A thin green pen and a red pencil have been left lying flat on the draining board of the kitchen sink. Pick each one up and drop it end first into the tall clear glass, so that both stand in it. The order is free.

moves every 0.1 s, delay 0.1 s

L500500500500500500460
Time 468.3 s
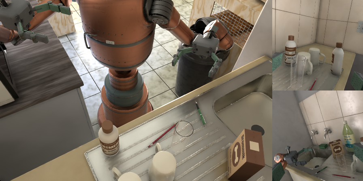C549 R438594402596507474474505404138e351653474 L552642402448507415416514552138e584700518

L502504500502499500460
L506511499505497500460
L511521497511493499460
L515529496519489499460
L518535496524485498460
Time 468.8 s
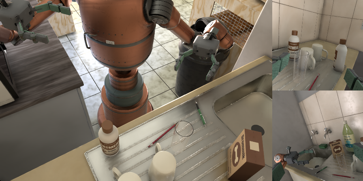C549 R438594402596507474474505404138e351653474 L554646401452514413413510549112e585698520

L519539496528482499460
L520542496528480498460
L521544497528479498460
L520544498527478498460
L519543500526477498460
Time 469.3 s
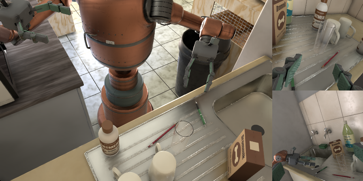C549 R438594402596507474474505404138e351653474 L563665399479552417403496522062e603674525

L515541502524476497468
L512539505523476496500
L508533507519478496500
L505527508514483497500
L502518507508490498500
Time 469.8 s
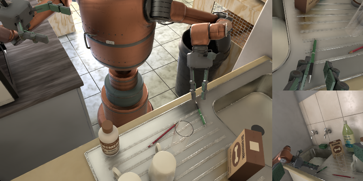C549 R438594402596507474473505404138e351653474 L568681401506575434401499489030e615661509

L501510505504495499500
hold
hold
hold
L500506498501501500500
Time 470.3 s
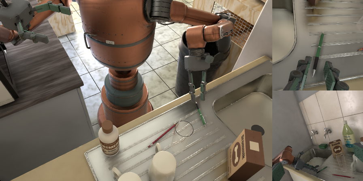C549 R438594402596507474474505404138e351653474 L569684402510577437401500485030e615660506

L500513496
L500519494
L500521494500501501500
L501518495
L501513496500501500470
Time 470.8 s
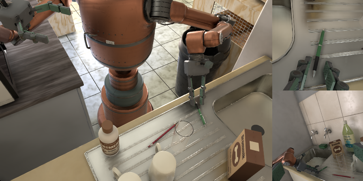C549 R438594402596507474474505404138e351653474 L569690400509578438401500486030e615662506

L501508498
L501508497501500500500
hold
hold
hold
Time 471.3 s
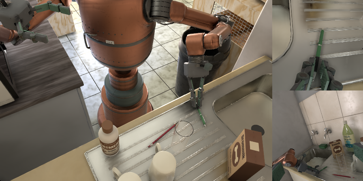C549 R438594403596507474474505404138e351653474 L569691399509578437401500486009e614663507

hold
hold
L500498501
L498489501501500501500
L497478496501498504500
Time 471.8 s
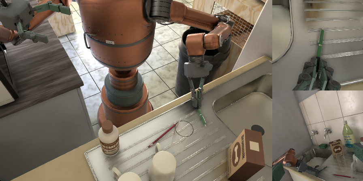C549 R438595402596507474474505404138e351653474 L569691399508578438401500486007e614663506

R500499501 L495468489500495508500
L493463481500488516500e506495461
L490460476501482524500e505495454
L488457472503477530500
L487454470504475532500
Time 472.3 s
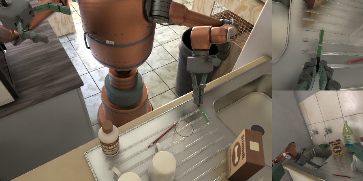C549 R438594402596507474474505404138e351653474 L565676392500580440408476468007e617661491

L485452468506474532500
L484451467507474532500
L483450465508474531500
L482450465509474531500
L481450464510473531500
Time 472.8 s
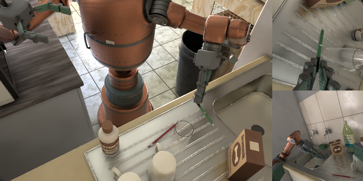C549 R438594402596507474473505404138e351653474 L559655377483582446446446435007e616652466

L481451464512473530500
L481453465513473530500
L480455465514474529500
Re500500500 L480459466515474529500e490457473
L480462466516474528500
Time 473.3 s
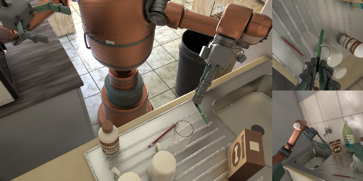C549 R438594402596507474473505404138e351653474 L551637364469582452495448414007e613638451

L480468468518473527500
L479474469519474526500
L479484472520475525500
L480492475519476524500
L483499479516481519500
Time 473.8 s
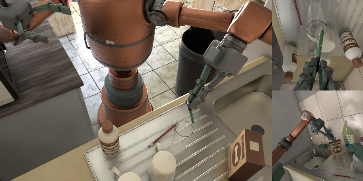C549 R438594402596507474473505404138e351653474 L542625349453579462547486413007e607617441

L486503483511487513500
L491503489506493507500
L495502495
hold
hold
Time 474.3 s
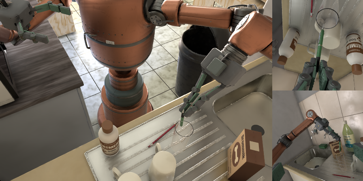C549 R438594402596507474474505404138e351653474 L538626344448577464558501419007e606612440

hold
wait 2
L499500501
L498499502
hold
L499499501
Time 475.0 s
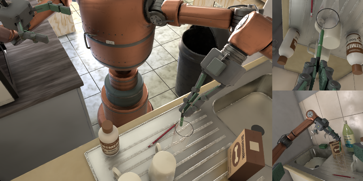C549 R438594402596507474474505404138e351653474 L538626344448577464558501419007e606612440

hold
hold
L502504501499500500500
L503510502
L505522504
L506532505
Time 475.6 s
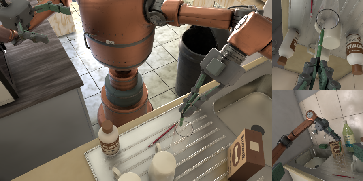C549 R438594402596507474474505404138e351653474 L538627345448577463558500418007e606614440

L507541506
L508545506
L507545506
L506542505
L505533504
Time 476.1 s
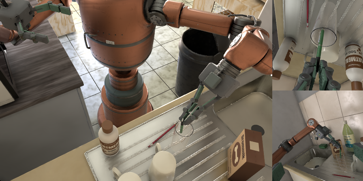C549 R438594402596507474474505404138e351653474 L541643347448577463558500419007e610626444

L503523503500500500522
L502512502
hold
hold
hold
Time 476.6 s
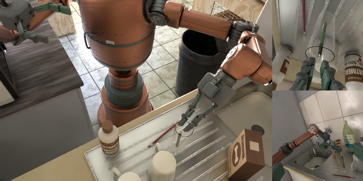C549 R438594402596507474474505404138e351653474 L543653348448577463558500419019e611632447

hold
hold
hold
hold
hold
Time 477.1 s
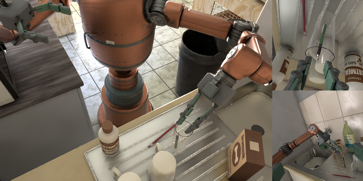C549 R438594402596507474474505404138e351653474 L543653348448577463558500419029e611632447

L502493502
L504487505
L507486516500499500500
L509492528
L511501540501498499500
L511510545502497498500
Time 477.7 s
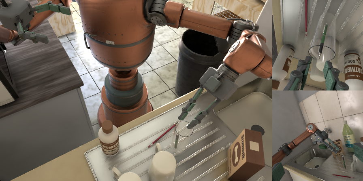C549 R438594402596507474474505404138e351653474 L544650352448577462559500419029e613634449

L507521543502497497500
L502531538503497497500
L496542529503497497500
L492550520503496497500
L489554512502496497500
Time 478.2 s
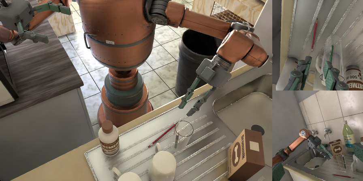C549 R438594402596507474474505404138e351653474 L547659369452579462562500422029e616645462

L487554507502497498500
L488548503502498499500
L489541501502498499500
L493526500
L496513500
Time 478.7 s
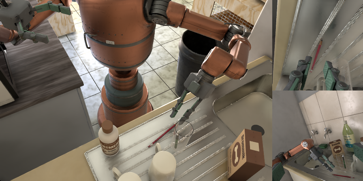C549 R438594402596507474474505404138e351653474 L542682372457582462566500425029e616651467

hold
hold
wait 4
L501499500
hold
hold
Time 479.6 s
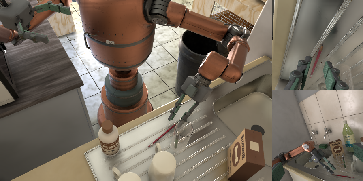C549 R438594402596507474474505404138e351653474 L541684372457582462567500425029e616652467

hold
L499505500
L497511499499500500500
L496517498
L496518498
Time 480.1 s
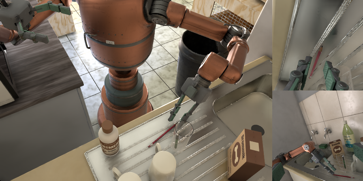C549 R438594402596507474474505404138e351653474 L541686371457582462567500425029e616652467

L497515498
L497511498500500500470
L498507498
L498504499
hold
